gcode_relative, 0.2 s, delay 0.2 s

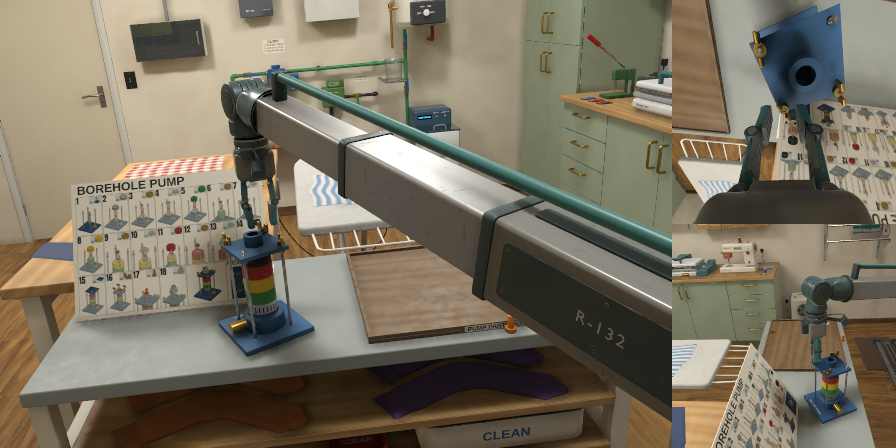R 860 437 216, 0 0 -100, -18 98 0, 31. Camera -205 356 581, 94 -5 -35, -9 -99 -8

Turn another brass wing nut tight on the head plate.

G91 G1 X-0.1 Y0.5 Z0.1 A0.0 B0.0 C-20.5 S8.0
